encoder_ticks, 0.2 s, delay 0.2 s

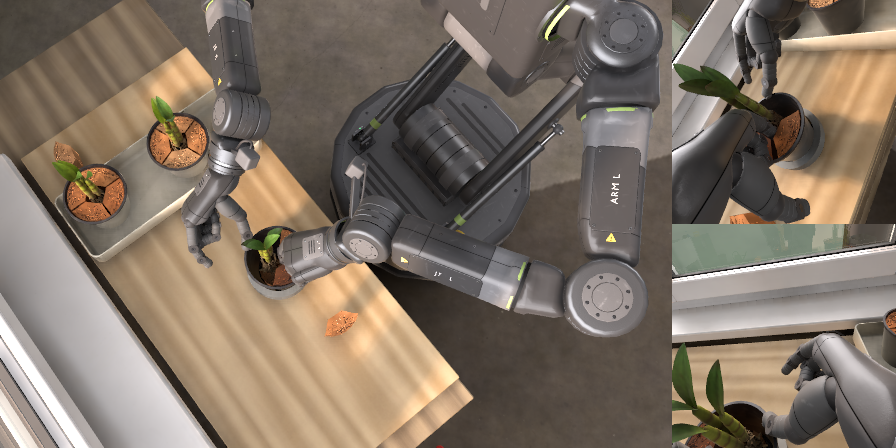R joints 55 22 -67 92 22 -51 101, 575 46 106, 17 69 -71, 97 -24 0, 33, tips 16 13 124, 15 79 125, 6 43 74, -10 40 66, -21 39 60. L joints 79 49 -92 110 60 -54 34, 469 138 85, -7 5 -100, -81 58 8, 51, tips 15 -2 124, 15 -92 125, 6 -44 74, -10 -40 66, -21 -39 60. Torso joints 289. Base. Camera 617 386 1239, -18 -23 -96, -78 62 0
2676,2296,1290,3096,2298,1462,3195,33,16,13,124,15,79,125,6,43,74,-10,40,66,-21,39,60,2950,2601,1004,3300,2732,1431,2433,51,15,-2,124,15,-92,125,6,-44,74,-10,-40,66,-21,-39,60,289,0,0,2048

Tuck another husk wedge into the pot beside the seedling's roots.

2676,2296,1290,3096,2298,1463,3194,32,13,14,125,15,79,125,6,43,74,-10,40,66,-21,39,60,2951,2607,1007,3307,2734,1430,2435,47,15,-2,124,15,-84,126,6,-44,74,-10,-40,66,-21,-39,59,289,0,0,2048
